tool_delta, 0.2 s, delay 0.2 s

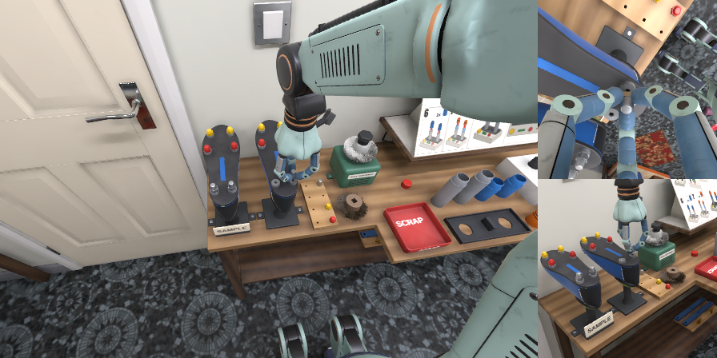R 58 432 356, 0 100 0, 17 0 -99, 12, tips 0 -14 146, 11 7 146, -13 7 146. Base. Head -9 52. Camera 647, 0 79 62, 100 0 0

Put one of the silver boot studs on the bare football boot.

R500500512500500504489t500510495i486491492m512493494 B500500500
